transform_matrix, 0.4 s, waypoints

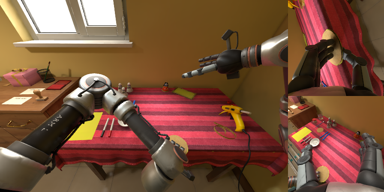R 542 -213 361, 65 57 -50, 67 -74 5, 126, tips 0 -75 145, 23 74 147, 0 74 147, -23 74 147. L 369 -151 9, 59 -49 -64, -49 41 -77, 12, tips 0 17 145, 23 -13 147, 0 -13 147, -23 -13 147. Base. Camera 137 1 520, 80 1 -59, 1 -100 0
right matrix: 0.340 0.675 0.655 0.542 0.365 -0.736 0.569 -0.213 0.867 0.045 -0.497 0.361; gripper: 0.126; thumb: 0.000 -0.075 0.145; index: 0.023 0.074 0.147; middle: 0.000 0.074 0.147; ring: -0.023 0.074 0.147
left matrix: -0.642 -0.493 0.588 0.369 -0.767 0.410 -0.494 -0.151 0.003 -0.768 -0.641 0.009; gripper: 0.012; thumb: 0.000 0.017 0.145; index: 0.023 -0.013 0.147; middle: 0.000 -0.013 0.147; ring: -0.023 -0.013 0.147
base: 0.000 0.000 0.000

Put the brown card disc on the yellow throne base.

left matrix: -0.642 -0.494 0.587 0.369 -0.767 0.411 -0.493 -0.151 0.002 -0.766 -0.642 0.010; gripper: 0.000; thumb: 0.000 0.002 0.139; index: 0.023 -0.005 0.143; middle: 0.000 -0.005 0.143; ring: -0.023 -0.005 0.143
